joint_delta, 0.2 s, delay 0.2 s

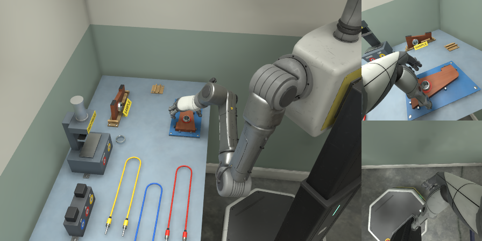R joints -41 48 -39 105 14 -32 114, 81 -330 632, -5 72 -69, 26 -66 -70, 104, tips 9 -10 133, 25 112 135, 6 113 135, -11 113 131. L joints -6 17 -28 128 -22 -91 82, 471 248 895, 25 -21 -95, -64 -77 0, 101, tips 9 9 133, 23 -111 135, 6 -106 136, -13 -102 133. Torso joints 826. Base. Camera -371 835 1904, 58 -38 -72, -55 -83 0

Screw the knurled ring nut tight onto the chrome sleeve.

R500500500501499499500500i500500500m500500500r500500500 L503522512506532506486493t501495501i502507501m500502500r501496498 B500500500
